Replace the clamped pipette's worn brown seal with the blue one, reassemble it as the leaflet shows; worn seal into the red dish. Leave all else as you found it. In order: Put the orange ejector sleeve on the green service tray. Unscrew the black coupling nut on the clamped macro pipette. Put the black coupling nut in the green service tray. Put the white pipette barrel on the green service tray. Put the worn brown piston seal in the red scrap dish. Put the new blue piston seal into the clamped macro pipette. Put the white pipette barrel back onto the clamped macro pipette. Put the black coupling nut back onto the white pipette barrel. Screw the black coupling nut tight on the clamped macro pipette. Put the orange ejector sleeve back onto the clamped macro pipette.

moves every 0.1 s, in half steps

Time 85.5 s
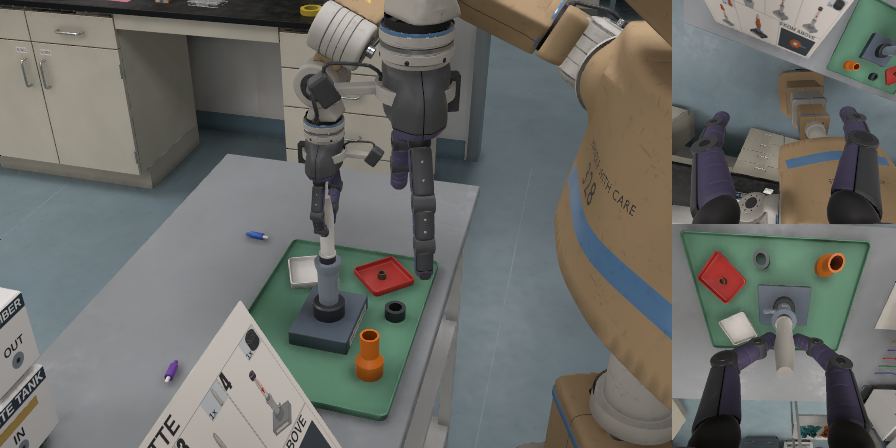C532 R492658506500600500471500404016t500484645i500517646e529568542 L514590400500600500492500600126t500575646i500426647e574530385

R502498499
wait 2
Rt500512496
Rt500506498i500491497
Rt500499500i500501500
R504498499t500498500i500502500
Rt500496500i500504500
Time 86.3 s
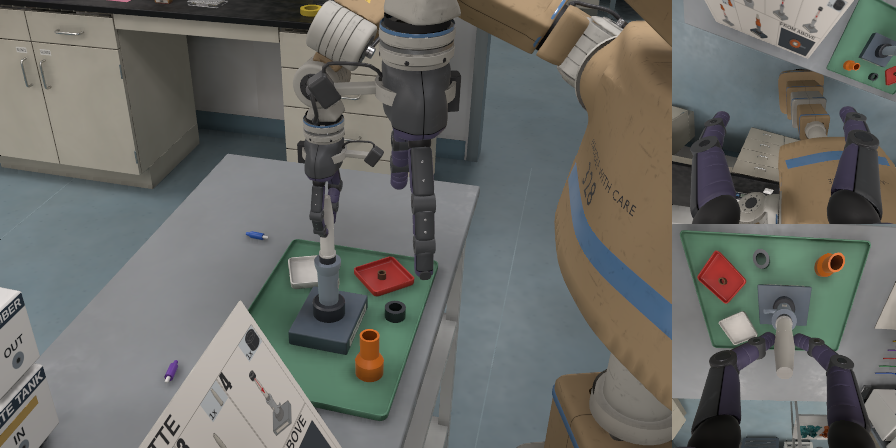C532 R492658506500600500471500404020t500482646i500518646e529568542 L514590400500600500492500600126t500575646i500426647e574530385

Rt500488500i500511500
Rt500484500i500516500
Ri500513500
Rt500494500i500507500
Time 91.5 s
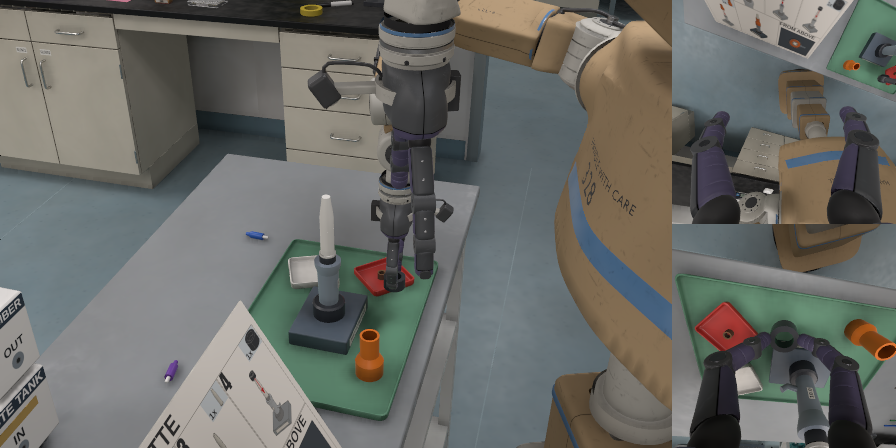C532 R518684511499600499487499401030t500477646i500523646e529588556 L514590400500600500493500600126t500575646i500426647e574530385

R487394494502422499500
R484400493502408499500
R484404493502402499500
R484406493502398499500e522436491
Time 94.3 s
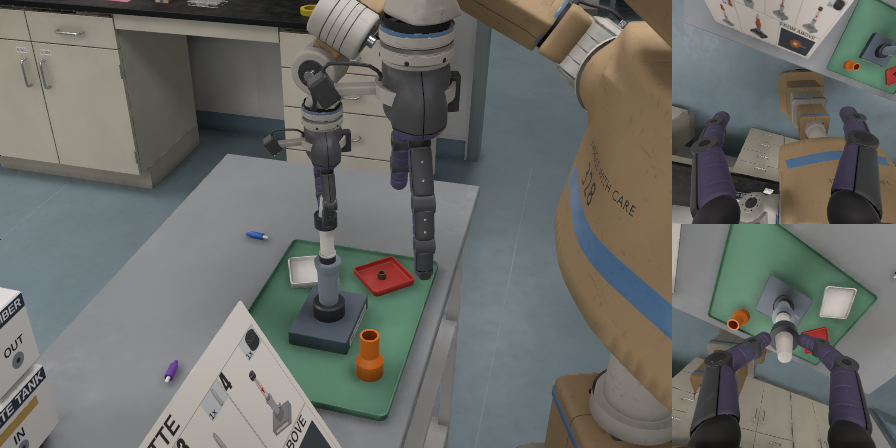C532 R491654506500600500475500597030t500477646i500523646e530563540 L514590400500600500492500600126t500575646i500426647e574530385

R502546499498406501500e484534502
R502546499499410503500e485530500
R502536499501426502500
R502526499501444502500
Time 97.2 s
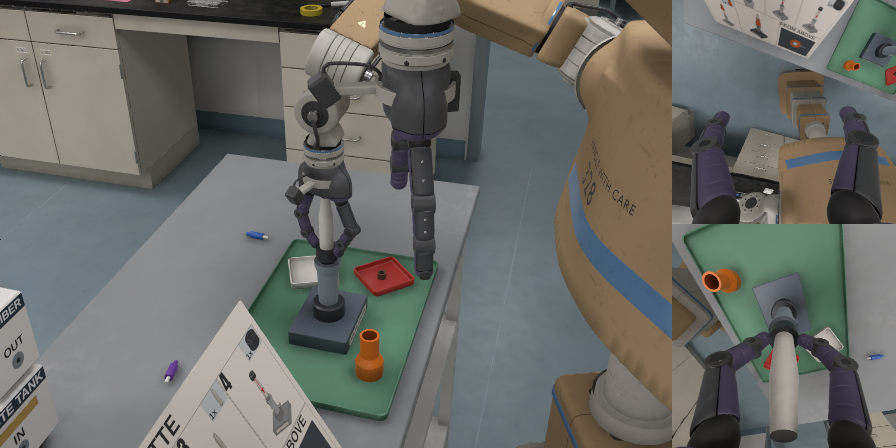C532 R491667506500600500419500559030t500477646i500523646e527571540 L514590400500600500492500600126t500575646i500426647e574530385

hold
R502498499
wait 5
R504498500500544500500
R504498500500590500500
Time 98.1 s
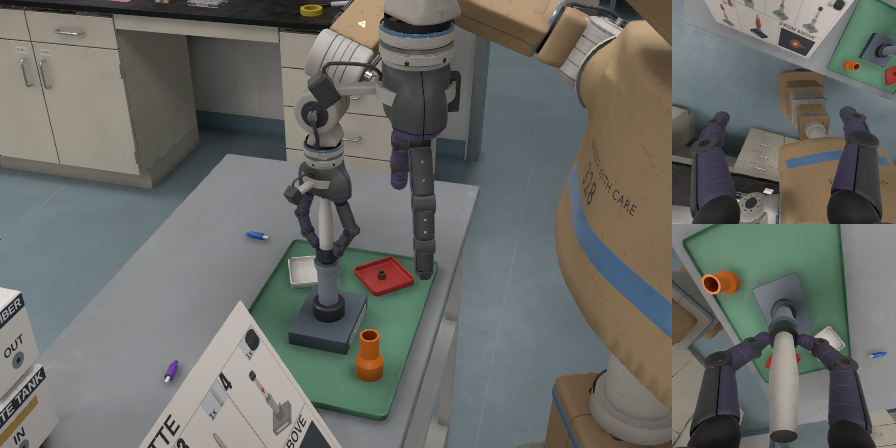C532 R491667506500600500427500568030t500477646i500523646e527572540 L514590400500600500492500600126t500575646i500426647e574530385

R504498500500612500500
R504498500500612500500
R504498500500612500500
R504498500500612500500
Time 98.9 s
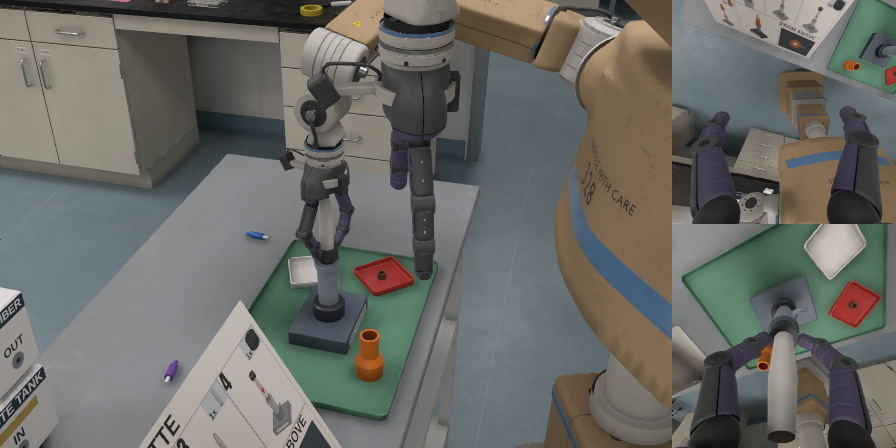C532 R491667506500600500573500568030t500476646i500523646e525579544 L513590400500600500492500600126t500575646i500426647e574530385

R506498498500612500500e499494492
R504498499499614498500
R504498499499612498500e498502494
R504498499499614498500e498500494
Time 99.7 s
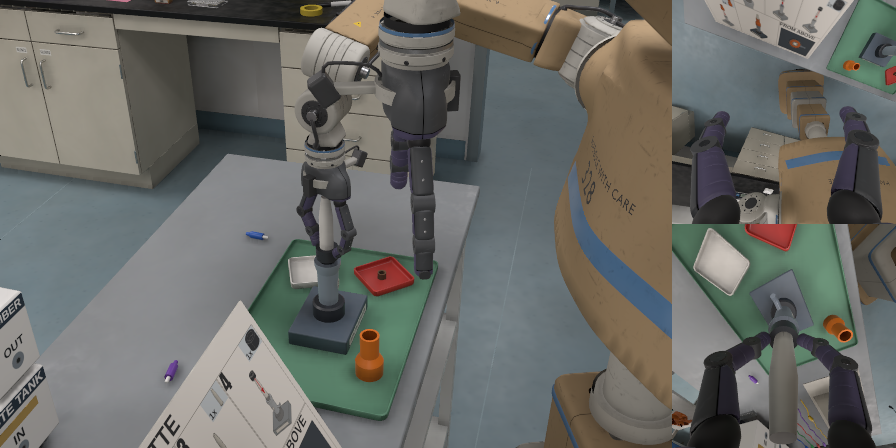C532 R491667506499600500563500422030t500476646i500522646e525578544 L514590400500600500492500600126t500575646i500426647e574530385

R504498499499612498500e497502493
R504498499499612498500e498502494
R501498497500612500500e498502494
R502498499500614500500
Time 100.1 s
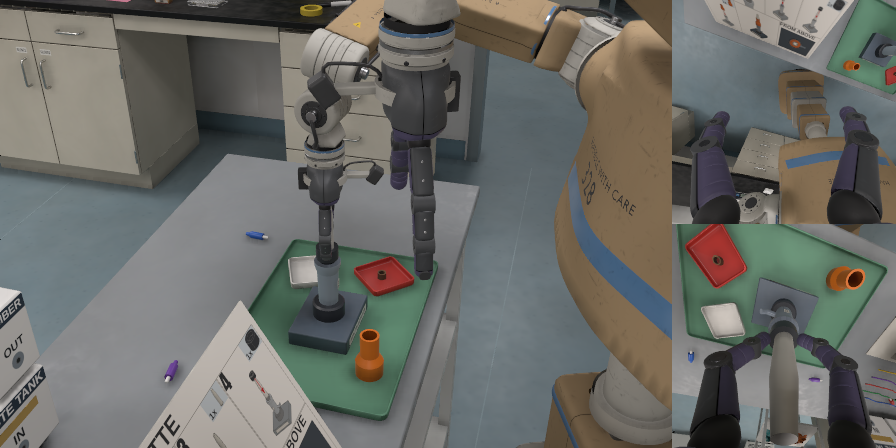C532 R491668506500600500487500401030t500476646i500523646e525578544 L514590400500600500492500600126t500575646i500426647e574530385

R504498499500614500500e498500494
R502500499499614498500
R502498499500612500500e498500494
R502498499500614500500e499500496
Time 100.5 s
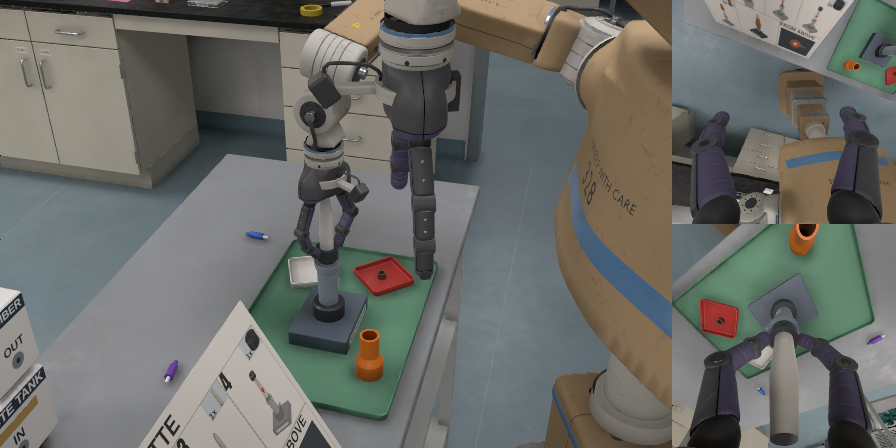C532 R491668506500600500418500443030t500477646i500523646e525579544 L514590400500600500492500600126t500575646i500426647e574530385

R502498499500614500500
R502498499500606500500
R502500499500566500500
hold
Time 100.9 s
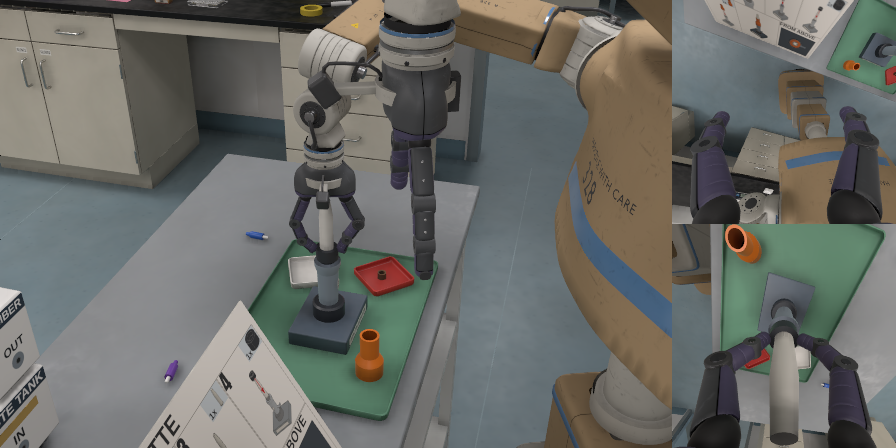C532 R491668506500600500400500509030t500476646i500523646e525581544 L514590400500600500492500600126t500575646i500426647e574530385

hold
R502498499500500500500
Rt500509497i500489497
R502498499500498500500t500503499i500496499
R504498499500488500500t500499500i500501500e500494496
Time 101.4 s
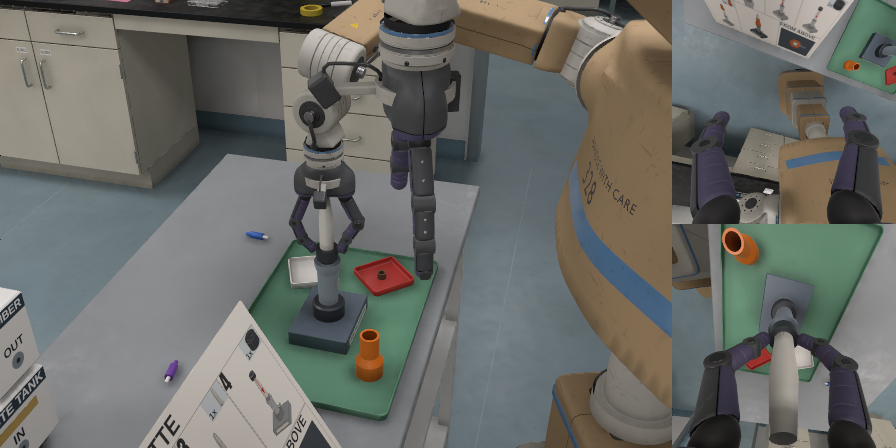C532 R491668506500600500400500509031t500476646i500523647e525581544 L514590400500600500492500600126t500575646i500426647e574530385

R504498499500452500500t500497500i500503500
R504498499501414502500t500495500i500505500
R504498499499394503500t500494500i500506500e501484493
R504498499500390500500t500496500i500504500
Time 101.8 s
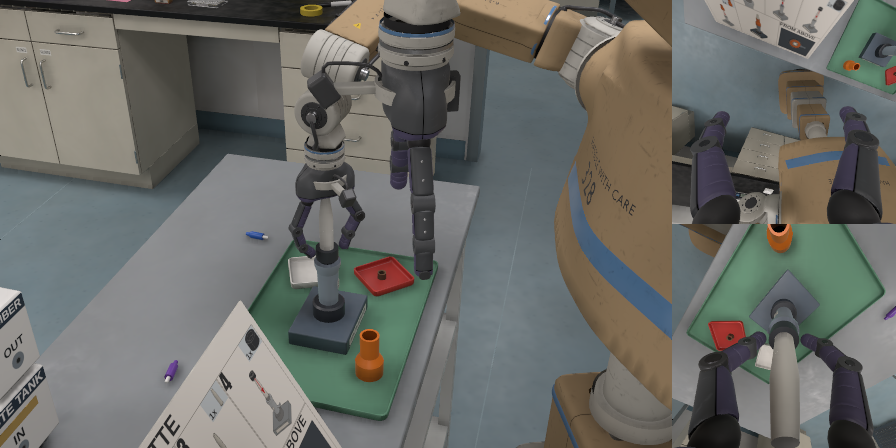C532 R491668506500600500414500450042t500470646i500529647e525578544 L514590400500600500492500600126t500575646i500426647e574530385

R502496499500386500500t500499500
R502496499500390500500
R504496499500390500500e504478488
R504498499501388502500
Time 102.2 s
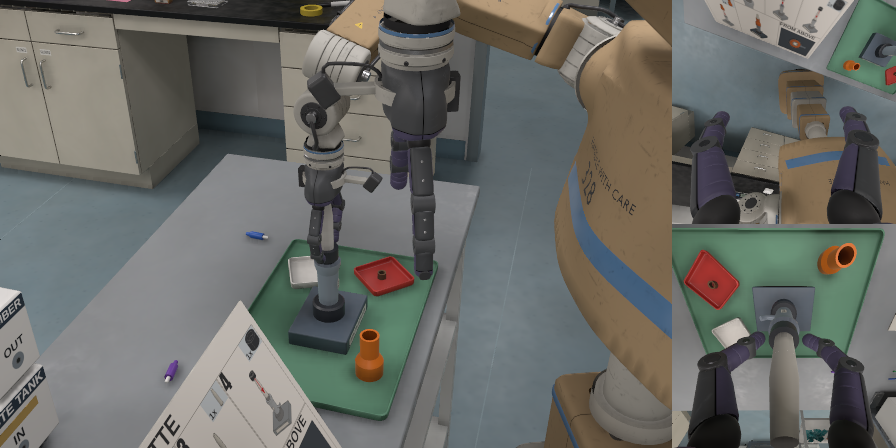C532 R491668506500600500477500403043t500470646i500530647e526575542 L513590400500600500492500600126t500575646i500426647e574530385

R504496499501386502500e500496496
R504496499500386500500
R504498499500388500500e497506499
R502496499500388500500
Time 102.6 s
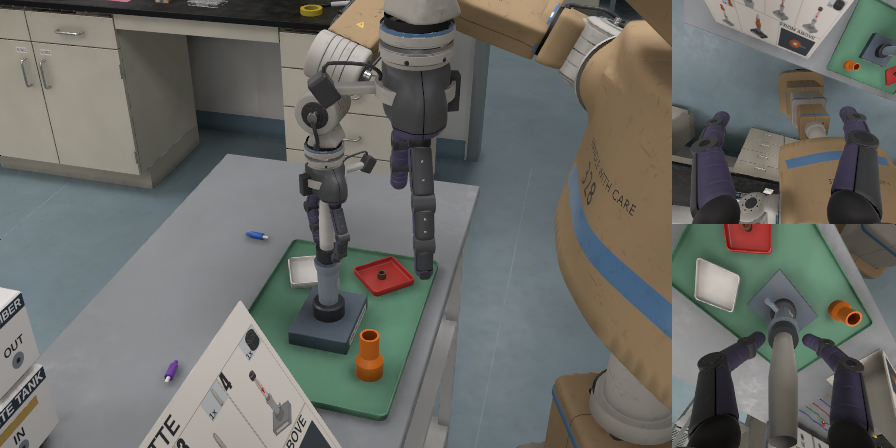C532 R492668506500600500557500418043t500470646i500530647e526574541 L514590400500600500492500600126t500575646i500426647e574530385

R504498499501386502500e497506499
R504496499499388503500
R504498499500388500500e499502496
R502496499500390500500
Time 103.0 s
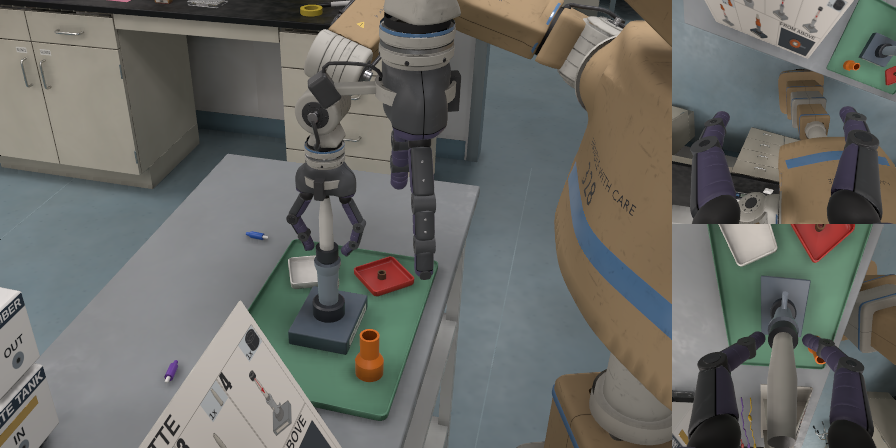C532 R492668506500600500599500485043t500470646i500530647e526574542 L514590400500600500492500600126t500575646i500426647e574530385

R502496499501386502500e497506497
R502496499501388502500
R504498499501388502500e497506497
R504498499500388500500
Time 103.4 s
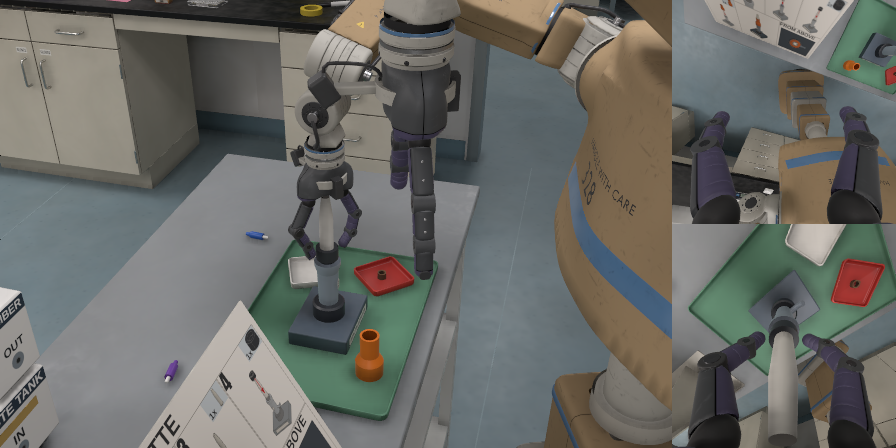C532 R492668506500600500578500562043t500470646i500530647e526574541 L514590400500600500492500600126t500575646i500426647e574530385

R504498499500386500500e497506499
R502496499501386502500
R502496499501386502500e499502498
R504496499500386500500
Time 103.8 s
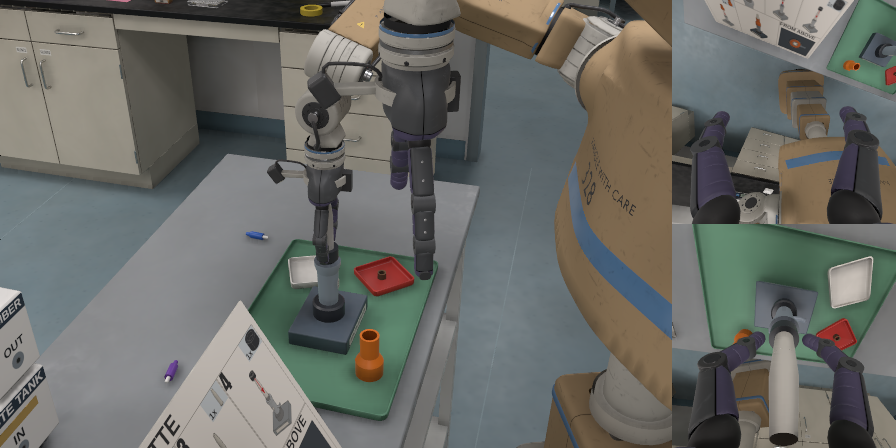C532 R491668506500600500507500600043t500470646i500530647e526573541 L514590400500600500492500600126t500575646i500426647e574530385

R502498499500388500500e499502496
R502498499498388501500
R502498499500388500500
R504496499501396502500
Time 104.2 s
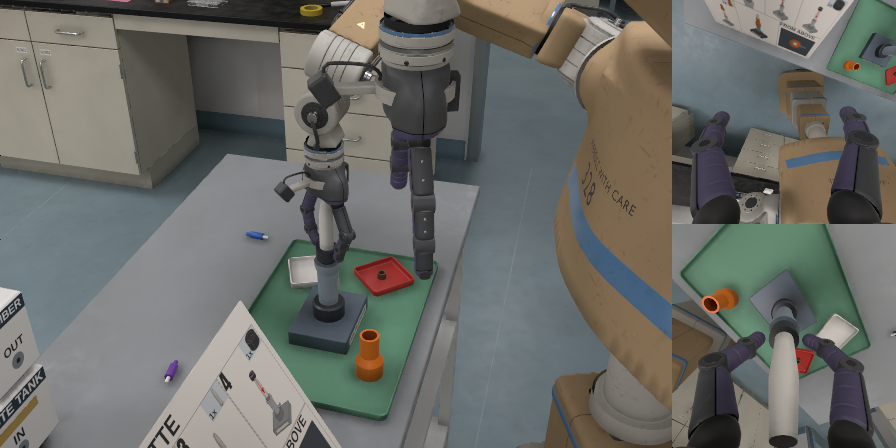C532 R491668506500600500432500574043t500470646i500530647e526572541 L514590400500600500492500600126t500575646i500426647e574530385

R504496499501432502500
R502496499500472500500
hold
hold
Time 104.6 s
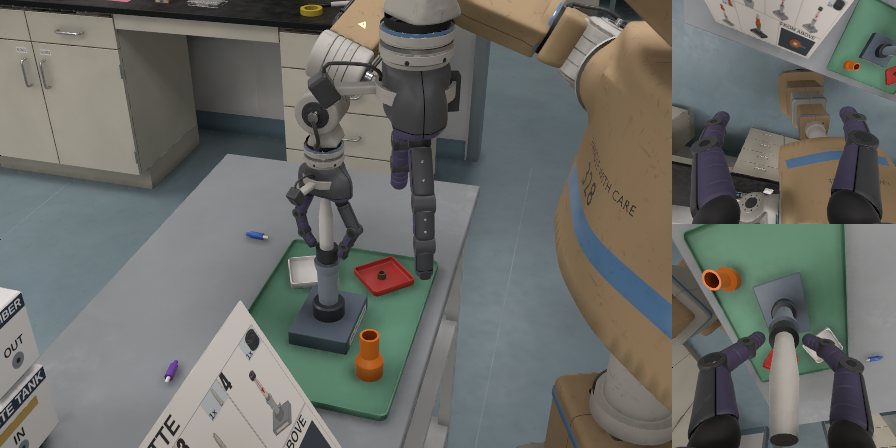C532 R491668506500600500418500558043t500470646i500530647e527571540 L514590400500600500492500600126t500575646i500426647e574530385

R504498499t500505500i500495500
hold
Rt500505500i500495500
Rt500505500i500495500
Rt500505500i500495500
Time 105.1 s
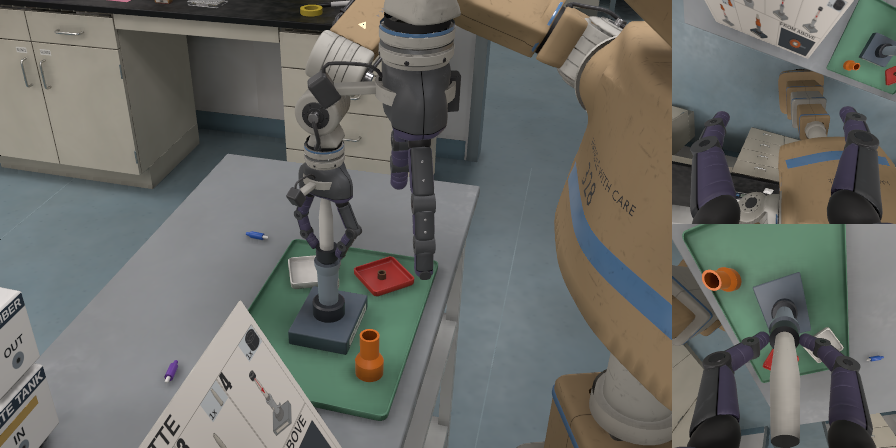C532 R491668506500600500418500558032t500476646i500525647e527571540 L514590400500600500492500600126t500575646i500426647e574530385

Rt500501499i500498499
Rt500505498i500492497
Rt500509497i500486495
R502496499500508500500t500511496i500483494
R502496499500546500500i500484495
R504496499500588500500t500511496
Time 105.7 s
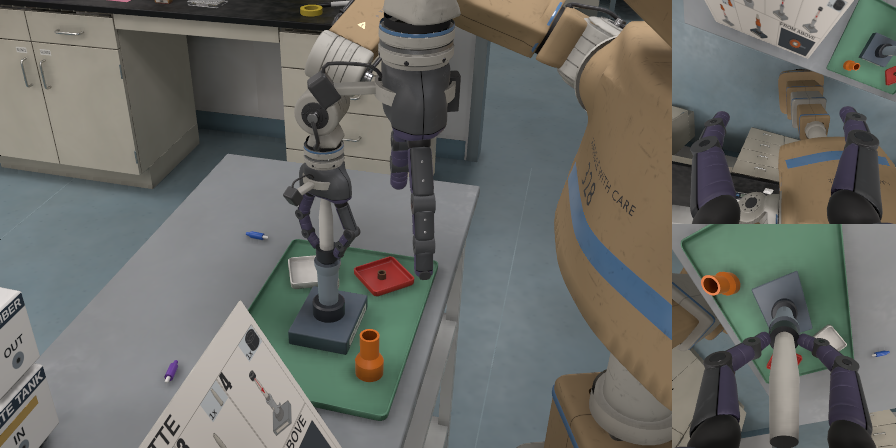C532 R491668506500600500427500569030t500477646i500523646e526572540 L514590400500600500492500600126t500575646i500426647e574530385

R504496499500608500500t500511497
R502496499500610500500
R502496499500612500500
R504496499500610500500
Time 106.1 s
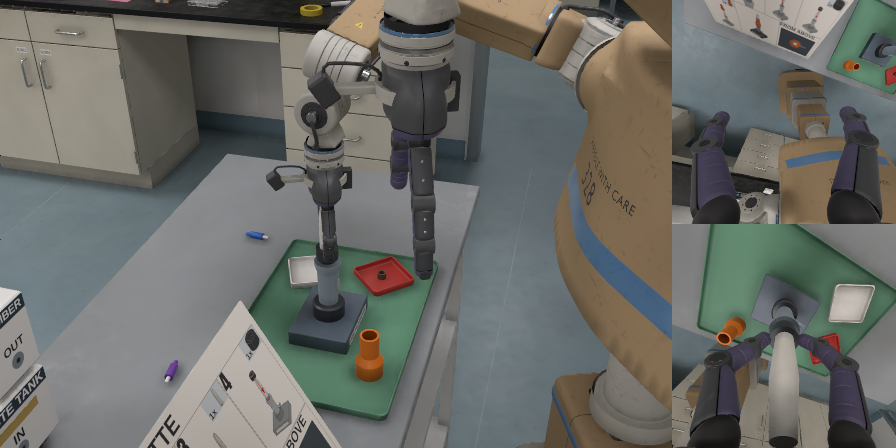C532 R491668506500600500499500600030t500477646i500523646e526576543 L514590400500600500492500600126t500575646i500426647e574530385

R504496499500612500500
R504496499500614500500
R504496500499612498500e497506497
R504496500499614498500
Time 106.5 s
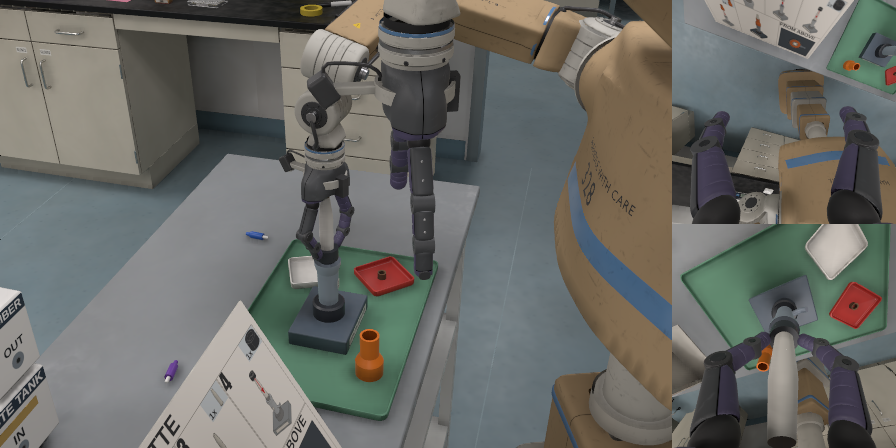C532 R491668506500600499572501569030t500477646i500523646e525579544 L513590400500600500492500600126t500575646i500426647e574530385

R504496499502612499500e497500493
R504498499502612499500e498496490
R504496499500614500500
R504496499499612498500e499500496
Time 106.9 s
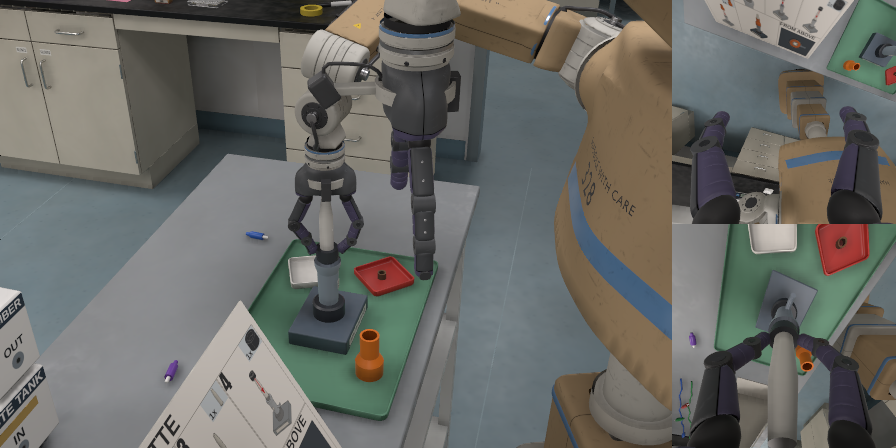C532 R491668506499600500600501494030t500477646i500523646e525579544 L514590400500600500492500600126t500575646i500426647e574530385

R504498499499614498500
R504496499500612500500e497500493
R504496499500612500500
R504496499499612498500e497500493
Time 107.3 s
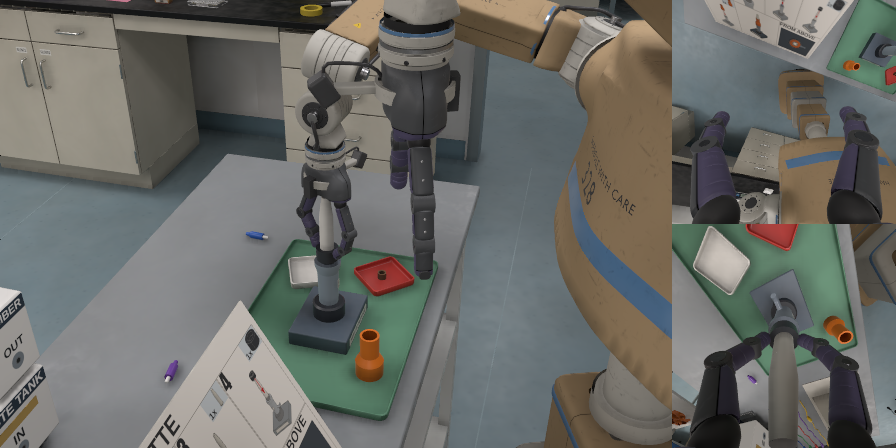C532 R491668506499600500564500423030t500477646i500523646e525579544 L514590400500600500492500600126t500575646i500426647e574530385

R504498499499614498500e499496492
R504498499499612498500
R504496499499612498500e498502494
R502496499500612500500
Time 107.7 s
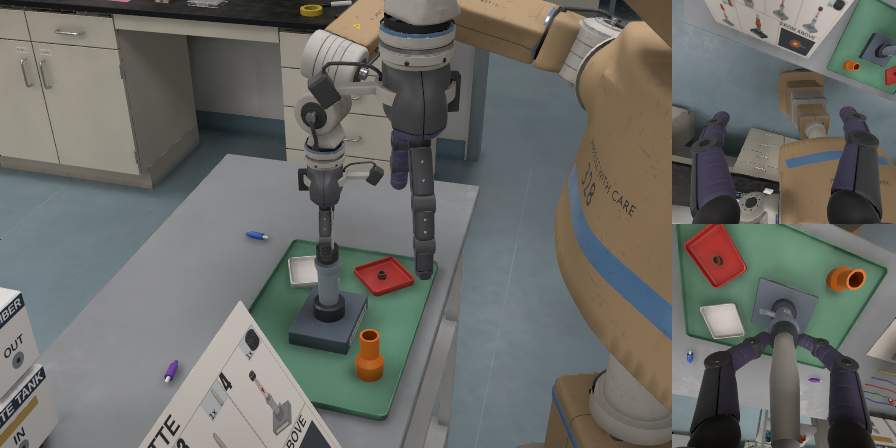C532 R492668506500600500497500400030t500477646i500523646e525579544 L514590400500600500492500600126t500575646i500426647e574530385

R504496499500614500500e498498494
R504498499500614500500
R502498499500612500500e498500494
R502498499499610498500e500496494
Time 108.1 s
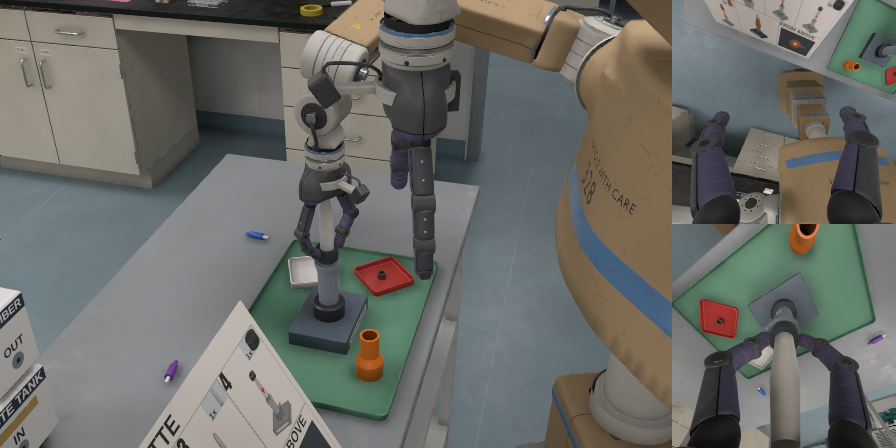C532 R491668506500600500418500443030t500477646i500523646e525579544 L514590400500600500492500600126t500575646i500426647e574530385

R504496499500612500500
R502496499500606500500
R502498499500568500500
R502498499500526500500
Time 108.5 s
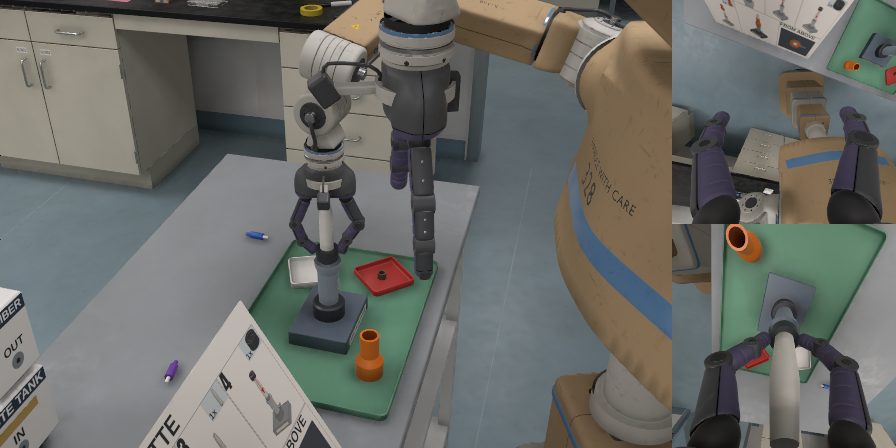C532 R491668506500600500400500508030t500477646i500523646e525581544 L514590400500600500492500600126t500575646i500426647e574530385

hold
hold
Rt500509497i500488497
R504496499500490500500t500503499i500496499
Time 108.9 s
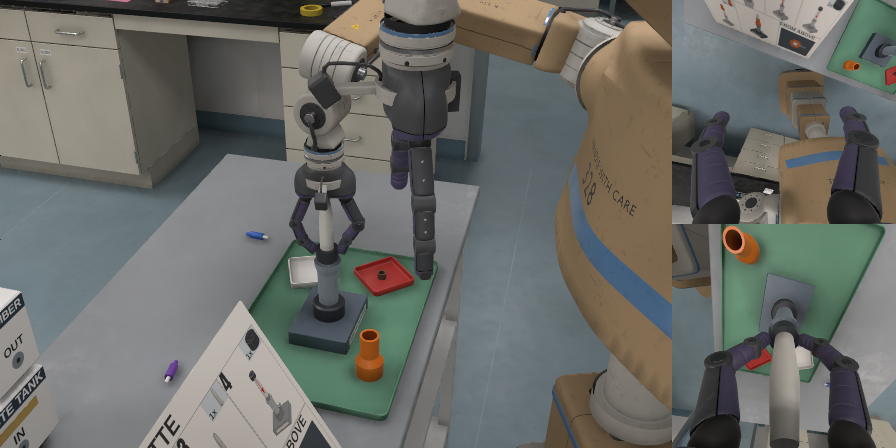C532 R491668506500600500400500509030t500477646i500523646e525581544 L514590400500600500492500600126t500575646i500426647e574530385

R504496499500454500500t500499500i500501500
R502498499501414502500t500497500i500503500
R501498497499396503500t500495500i500505500e501484491
R503496497498388501500t500494500i500505500
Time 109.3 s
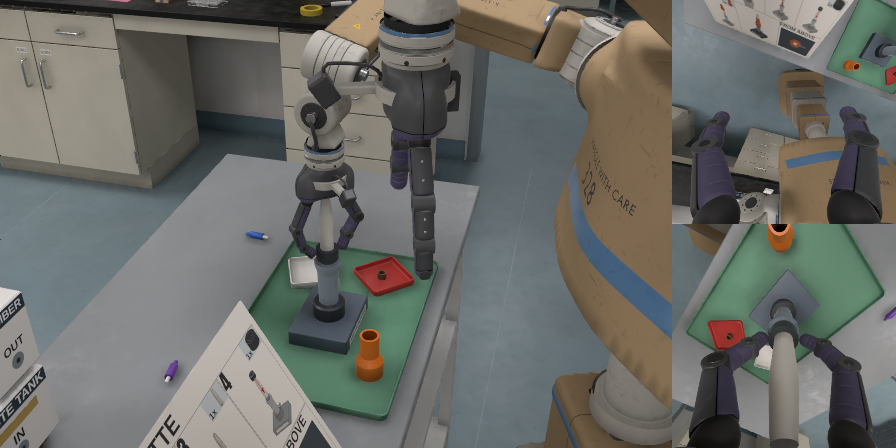C532 R491668506500600500414500449038t500472646i500527647e525579544 L514590400500600500492500600126t500575646i500426647e574530385

R504496499500388500500t500496500i500503500
R504498499501388502500e501482487
R504498499501386502500
R504496499500388500500t500501500
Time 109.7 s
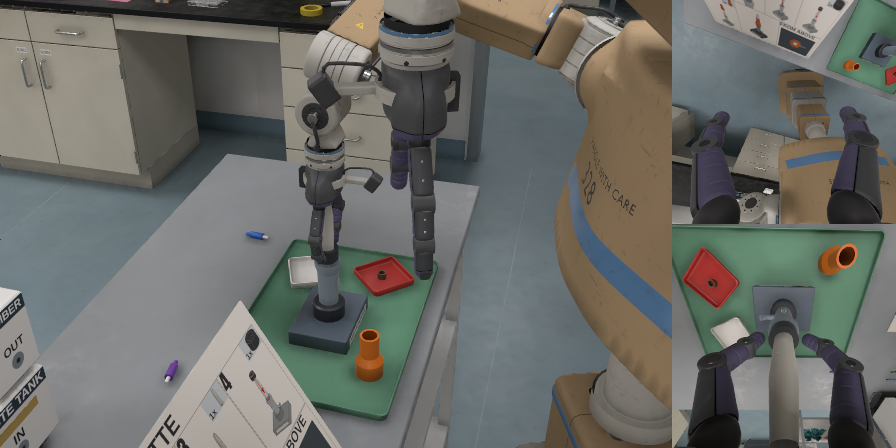C532 R492668506500600500478500402043t500469646i500529647e526575542 L514590400500600500492500600126t500575646i500426647e574530385

R504496499500388500500
R502498499501386502500e500496494
R502498499501388502500e497506499
R504498499500390500500
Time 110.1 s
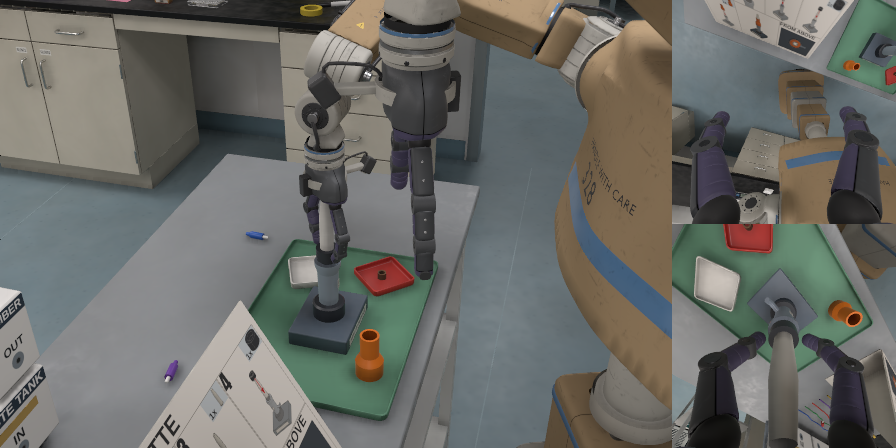C532 R491668506500600500556500417042t500470646i500529647e526574541 L514590400500600500492500600126t500575646i500426647e574530385

R504496499500388500500e497506499
R504496499501386502500
R504498499501388502500e499502498
R504498499500388500500
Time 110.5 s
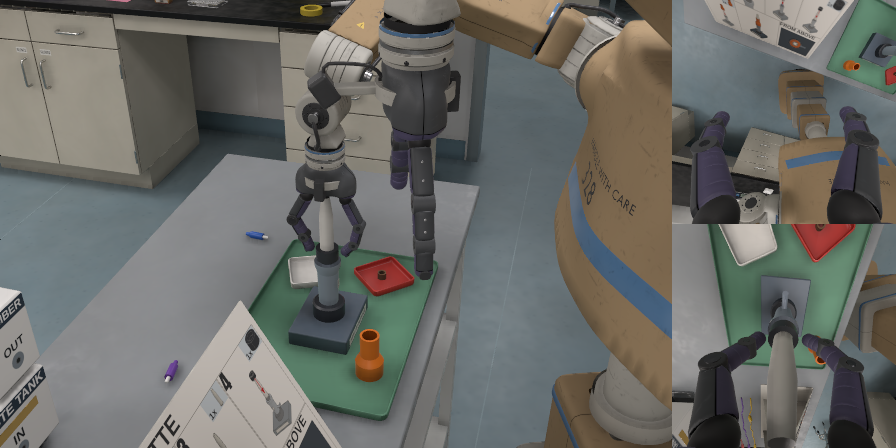C532 R492668506500600500599500486042t500470646i500529647e526574541 L514590400500600500492500600126t500575646i500426647e574530385

R502496499500386500500e497506499
R502496499501390502500
R503498501501390502500e499502498
R504498499500388500500
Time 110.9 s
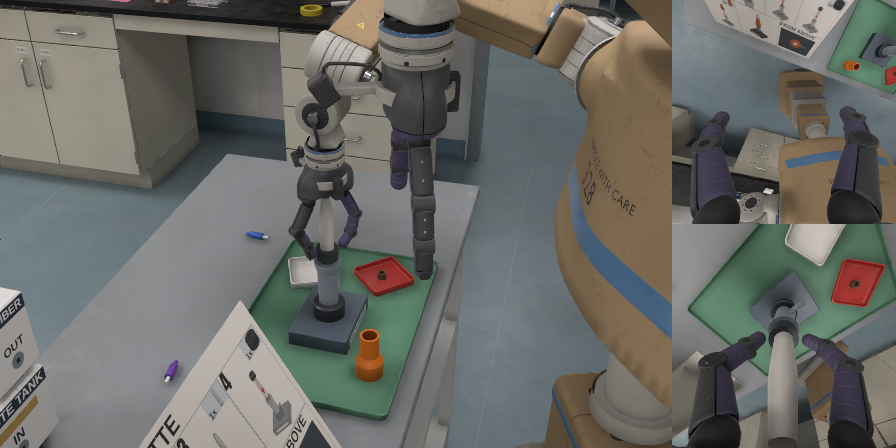C532 R492668506500600500578500562042t500470646i500529647e526574541 L514590400500600500492500600126t500575646i500426647e574530385

R504496499500386500500e497506499
R502496499499386503500
R502498499499388503500e497504499
R502498499500388500500
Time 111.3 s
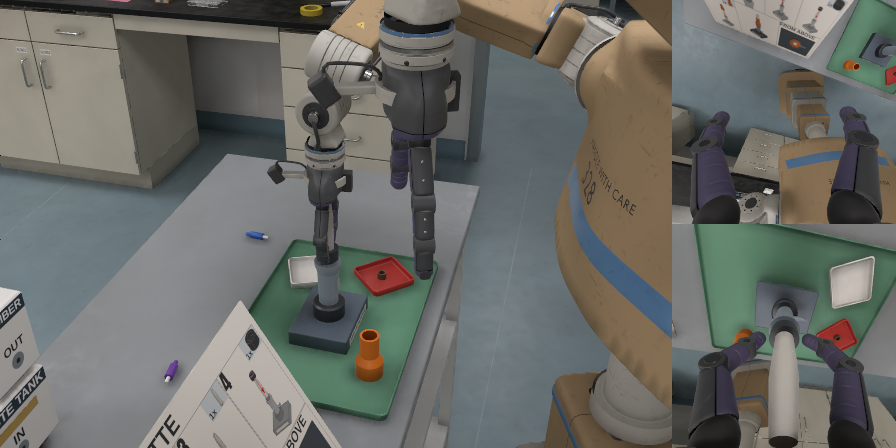C532 R492668506500600500507500600042t500470646i500529647e526574542 L514590400500600500492500600126t500575646i500426647e574530385

R502496499500390500500e499502496
R502496499501388502500
R504498499501388502500
R504496499500396500500
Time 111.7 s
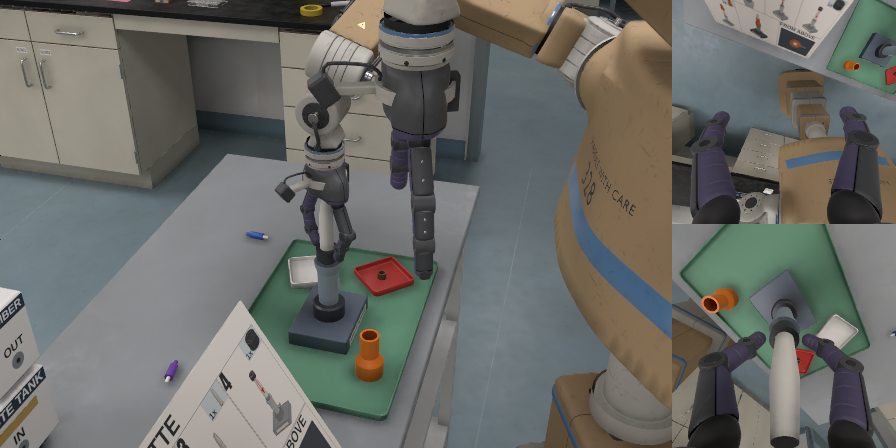C532 R492668506500600500432500573042t500470646i500529647e526572541 L514590400500600500492500600126t500575646i500426647e574530385

R502496499500434500500
R502496499500476500500
hold
hold
Rt500505500i500495500
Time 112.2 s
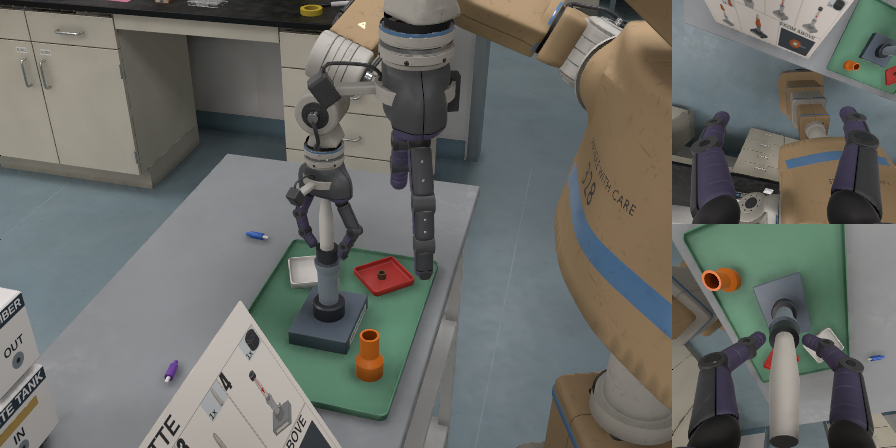C532 R491668506500600500419500559042t500470646i500529647e527571540 L514590400500600500492500600126t500575646i500426647e574530385

hold
Rt500505500i500495500
Rt500505500i500495500
Rt500502500i500498500
Rt500504498i500494498
Rt500508497i500488496
Rt500511496i500483494
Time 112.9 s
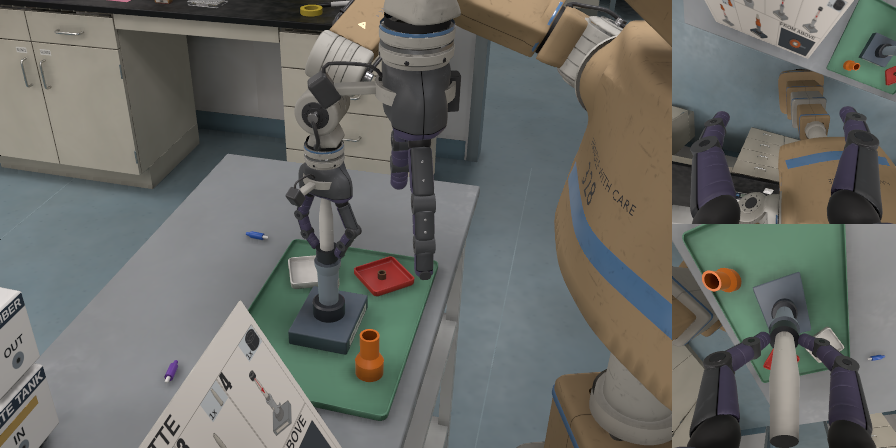C532 R491668506500600500419500559031t500476646i500524646e527571540 L514590400500600500492500600126t500575646i500426647e574530385

R502498499500508500500
R504498499500546500500t500511497
R504496499500586500500
R502496499500608500500
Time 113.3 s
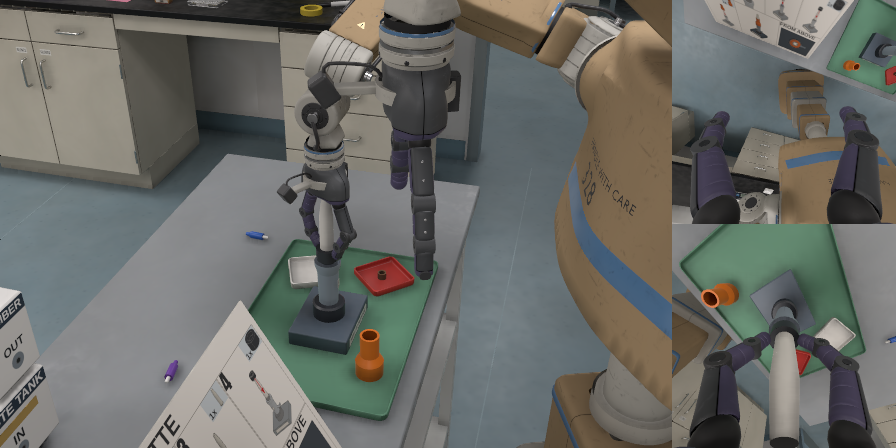C532 R491668506500600500442500581030t500477646i500523646e526573541 L514590400500600500492500600126t500575646i500426647e574530385

R502498499500612500500
R504496499500612500500
R504496499500612500500
R504498499500612500500
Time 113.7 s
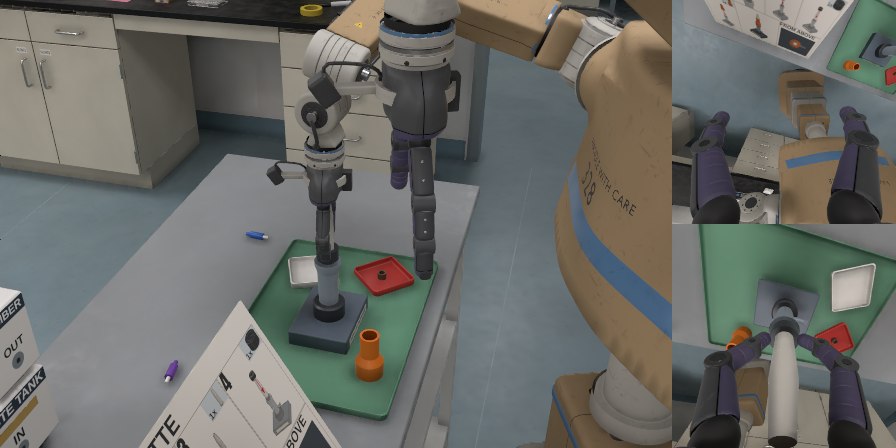C532 R491668506500600499520501598030t500477646i500523646e526577543 L514590400500600500492500600126t500575646i500426647e574530385

R504496499500610500500
R504496499499612498500e497506497
R502496499501614497500
R504496499502612499500e497500493
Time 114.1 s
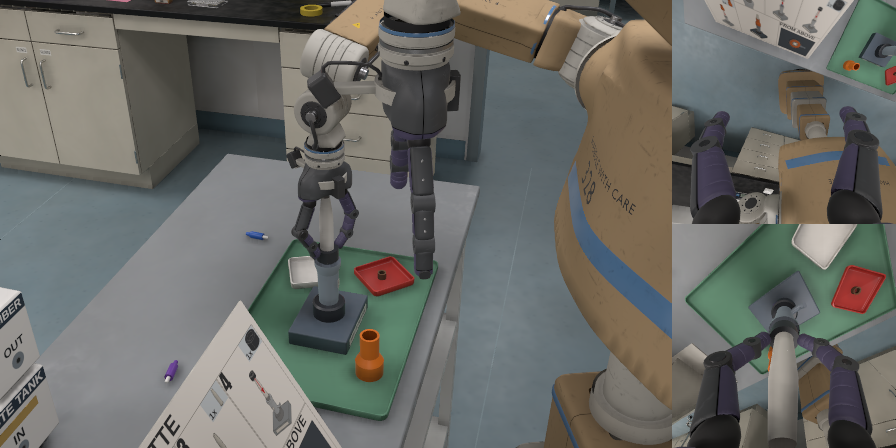C532 R491668506500600499585500552030t500477646i500523646e525579544 L514590400500600500492500600126t500575646i500426647e574530385

R504496499500612500500e500496496
R504496499500614500500
R504496499499614498500e498502494
R504496499499612498500
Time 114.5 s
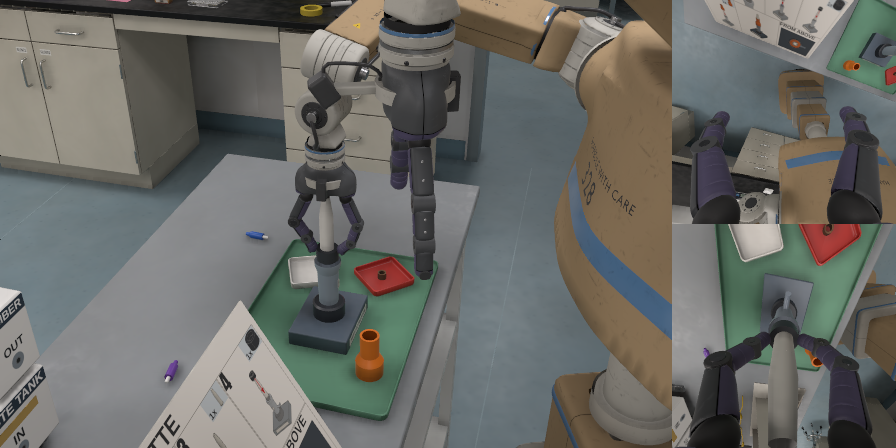C532 R491668506500600499596500473030t500477646i500523646e525579544 L514590400500600500492500600126t500575646i500426647e574530385

R504496499500612500500e499494492
R504496499500612500500
R504496499499612498500e497500493
R504496499499614498500
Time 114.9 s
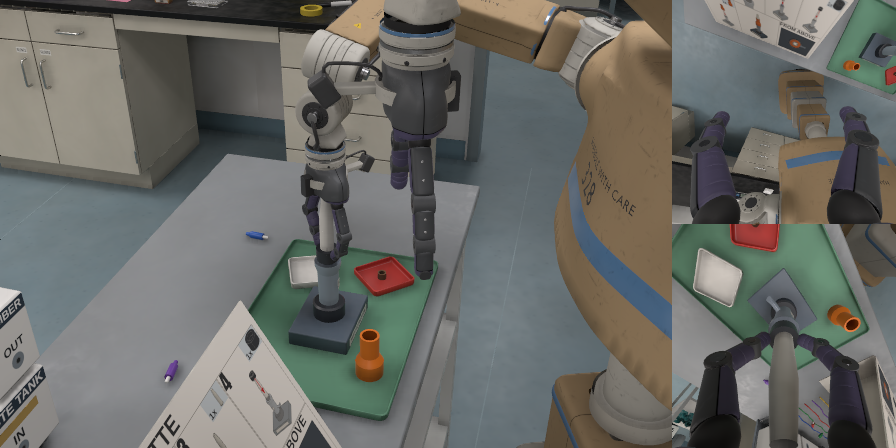C532 R492668506500600500546500411030t500477646i500523646e525579544 L514590400500600500492500600126t500575646i500426647e574530385

R504496499499612498500e497500493
R504496499499612498500e500496494
R504496499500612500500
R504496499500614500500e498502494
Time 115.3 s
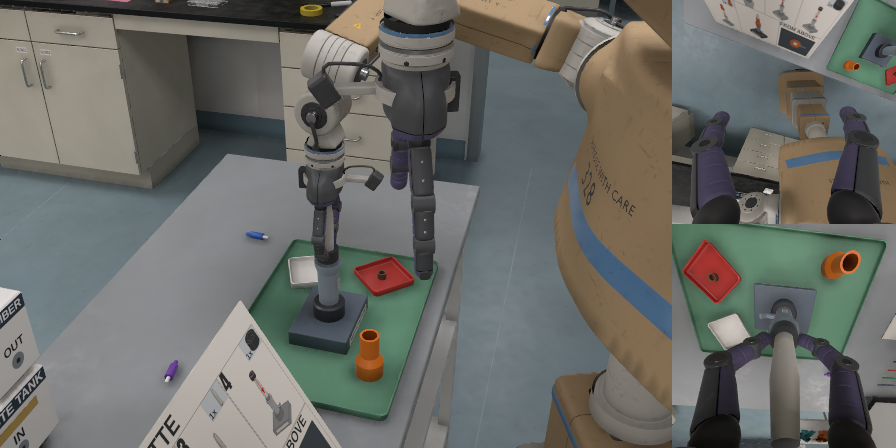C532 R492668506500600500466500406030t500477646i500523646e525579544 L514590400500600500492500600126t500575646i500426647e574530385

R502496499500612500500
R502496499500612500500e498498494
R502496499499614498500
R504496499500612500500e497508499
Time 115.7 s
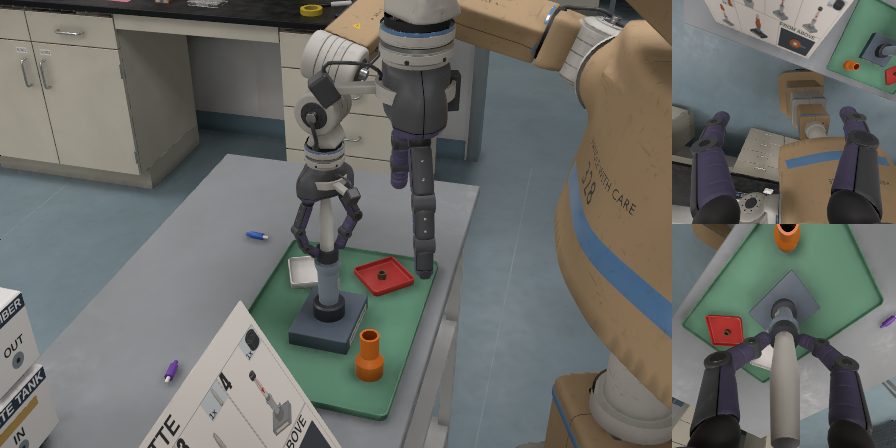C532 R491668506500600500408500461030t500477646i500523646e525579544 L514590400500600500492500600126t500575646i500426647e574530385

R502496499500606500500
R502496499500566500500
R504496499500524500500
hold
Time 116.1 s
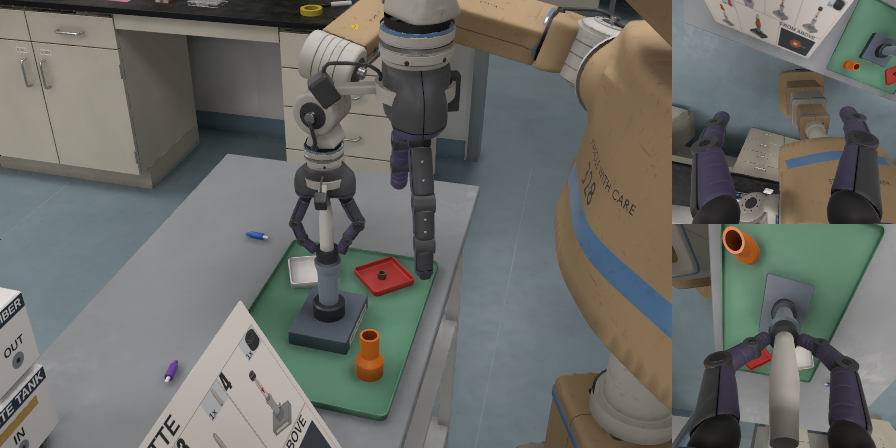C532 R491668506500600500401500510030t500477646i500523646e525581544 L514590400500600500492500600126t500575646i500426647e574530385

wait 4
R504494499
hold
hold
R504496499500498500500t500508498i500488497
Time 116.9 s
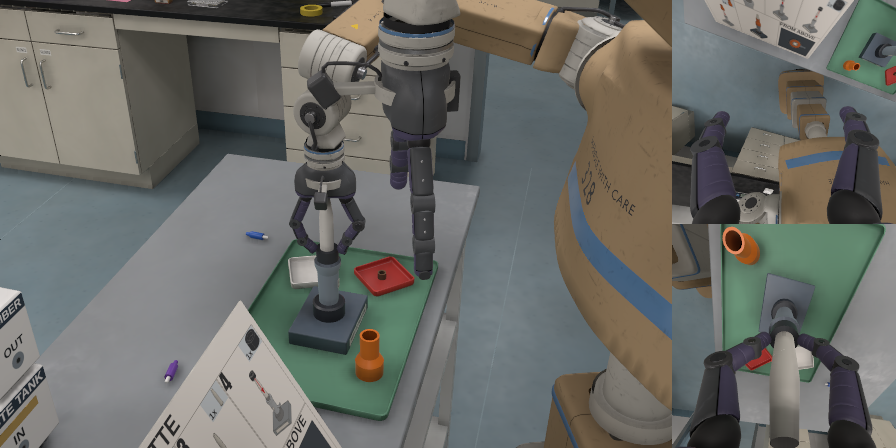C532 R492668506500600500400500510030t500477646i500523646e525581544 L513590400500600500492500600126t500575646i500426647e574530385

R504494499500490500500t500503499i500496499
R504494499501456502500t500499500i500501500
R504494499499420503500t500497500i500503500e501486493
R503494497498400501500t500495500i500505500
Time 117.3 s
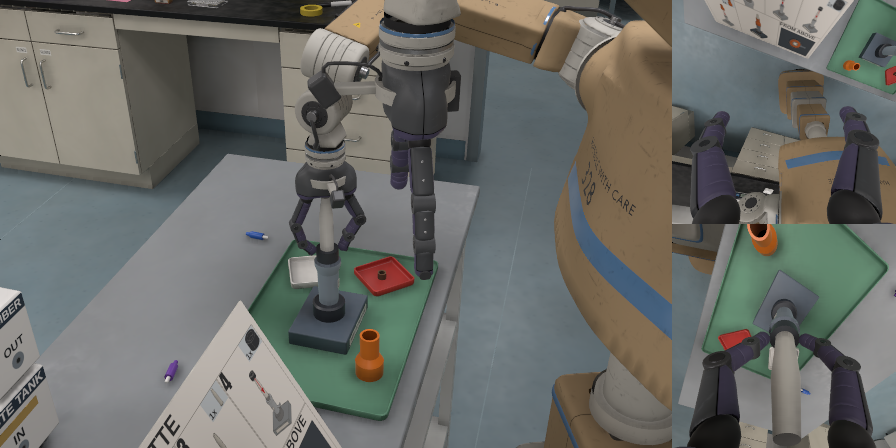C532 R492668506500600500405500470035t500475646i500526647e525580544 L514590400500600500492500600126t500575646i500426647e574530385

R504496499500394500500t500492500i500506500
R502498499501396502500t500494500
R502498499501396502500t500497500e501482487
R503496497500394500500i500501500
